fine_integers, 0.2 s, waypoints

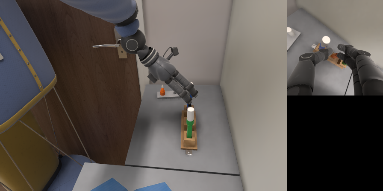R 756 117 141, 63 10 -77, 53 -78 34, 13, tips 0 -18 176, 15 16 178, -15 18 179. Camera 821 -468 590, -29 74 -60, 95 30 -9
75626,11657,14140,26538,9883,10056,1267,0,-1806,17629,1517,1640,17756,-1517,1781,17851

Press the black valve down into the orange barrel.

75525,11716,13168,26572,9889,10023,1237,0,-1773,17643,1517,1605,17740,-1517,1727,17745
